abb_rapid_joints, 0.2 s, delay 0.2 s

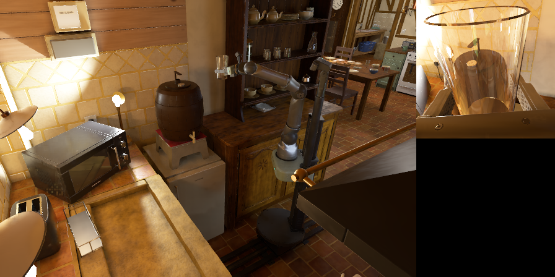R joints -110 14 -107 73 -43 54 -127, 542 14 614, 80 -57 -20, -58 -81 -1, 74. Torso joints 574. Base. Camera 518 1752 1062, 6 -87 -48, -100 -6 -1
MoveAbsJ [-110.4,13.8,-107.3,72.7,-42.6,53.5,-126.7], vmax, fine, tool0;
g_MoveTo 74.5;
Set_torso [573.7];
Set_base [0.0,0.0,0.0];

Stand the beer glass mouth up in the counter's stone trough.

MoveAbsJ [-110.6,13.7,-107.6,72.7,-42.5,53.4,-126.8], vmax, fine, tool0;
g_MoveTo 64.5;
Set_base [99.6,66.8,9.0];
